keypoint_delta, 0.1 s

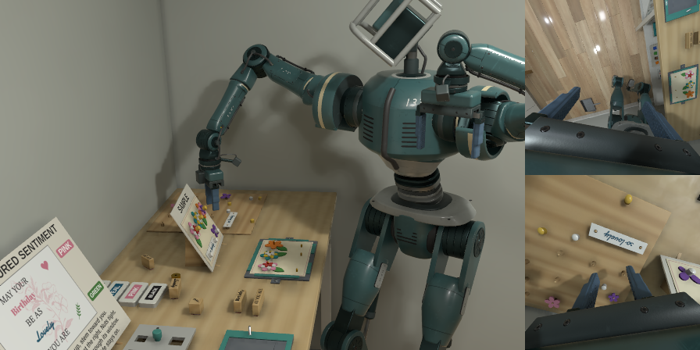R -187 716 1821, -1 100 1, 40 1 -92, 48. L 373 382 1243, 0 100 0, -76 0 65, 110. Base. Camera 790, -1 33 95, 100 4 0

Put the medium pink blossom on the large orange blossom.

R463500538507500503490500497 L500500500 B500500500
